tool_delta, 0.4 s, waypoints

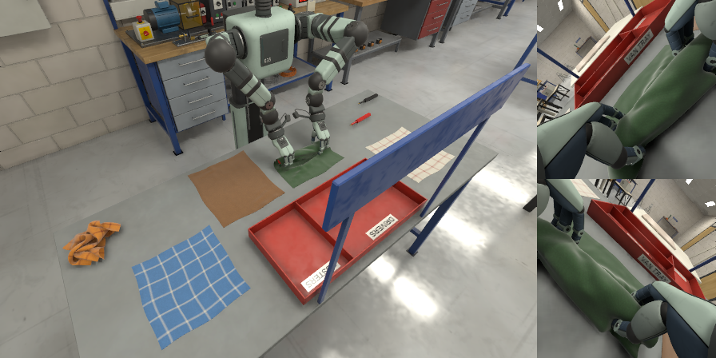R 69 749 827, 7 99 12, 53 6 -84, 9, tips 12 27 104, 18 49 106, 4 49 105, -10 50 102. L 196 750 907, -12 99 0, -51 -6 86, 26, tips 12 -18 104, 17 -71 106, 3 -42 107, -10 -48 102. Base. Camera 770, -1 72 69, 100 1 0

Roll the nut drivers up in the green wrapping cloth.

R501497493525500502491t500503500i499494498m500501500r500500500 L501503492474500496483t500492499i500500500m501507496r500500500
